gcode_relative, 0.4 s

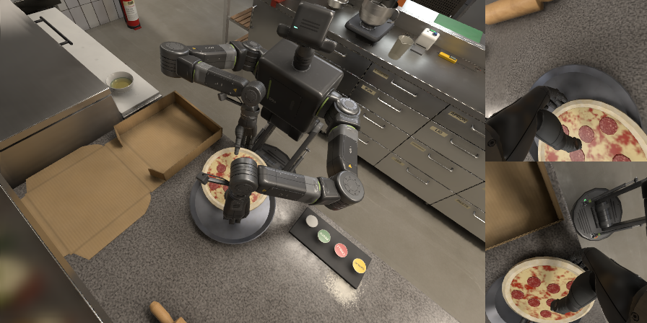R 390 14 61, 74 43 -52, -46 -25 -85, 79, tips 15 -1 124, 21 94 125, 3 94 126, -12 95 121, -27 95 107. L 547 118 51, -42 -35 -84, -66 -51 55, 80, tips 15 0 125, 21 -94 125, 4 -94 125, -12 -95 121, -28 -96 106. Base. Camera 788 266 765, -46 -26 -85, -64 76 12

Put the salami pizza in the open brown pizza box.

T1 G91 G1 X-8.1 Y-5.8 Z-3.9 A-3.1 B5.1 C-0.1 S79.7
T1 M100 (little) 0.0 1.1 -0.2
T2 G91 G1 X-0.7 Y-0.1 Z1.1 A-2.2 B3.5 C-0.1 S78.2
T2 M100 (ring) 0.0 -1.4 -0.1
